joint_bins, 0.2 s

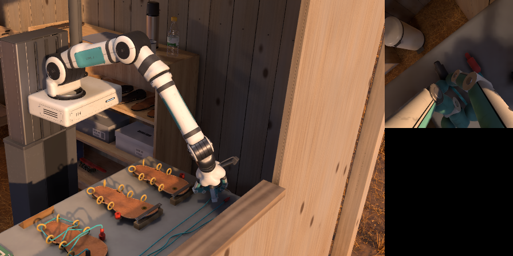R joints 2 59 80 43 47 63, 694 105 38, 6 50 -87, -11 -86 -50, 37, tips 0 25 106, 8 -3 147, 16 22 108, -16 22 108, -8 -3 146. Torso joints 766. Base. Camera 1317 -1232 975, -44 79 -43, 86 51 7

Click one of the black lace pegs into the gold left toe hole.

124 115 136 103 125 146 59 128 128 128 128 128 128 128 128 128 128 128 128 128 128 128 128 128 128 128
